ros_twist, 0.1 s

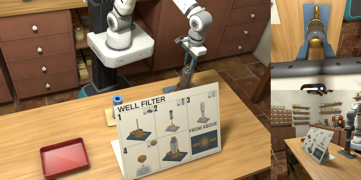R 590 71 185, 0 -1 -100, -100 8 0, 31. Camera 1261 -674 956, -59 40 -70, 51 86 6

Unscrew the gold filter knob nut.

twist: {linear: {x: 0.000, y: 0.000, z: 0.000}, angular: {x: 0.00, y: 0.02, z: 2.08}}
gripper: {position: 0.001}
